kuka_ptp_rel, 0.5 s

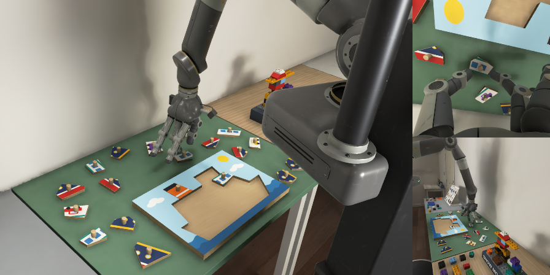R joints -14 63 -1 97 -3 24 -115, 581 120 62, 0 0 -100, -50 87 0, 38, tips 0 -32 176, 30 125 157, 0 30 178, -30 121 160. Torso joints 948. Base. Camera -436 630 782, 74 -43 -52, -45 -89 9

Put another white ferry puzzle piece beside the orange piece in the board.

PTP_REL {A1 0.15, A2 0.62, A3 0.05, A4 -0.52, A5 -0.06, A6 -0.12, A7 0.01}
SET_ring({ring_x 0.0, ring_y -2.4, ring_z 2.0})
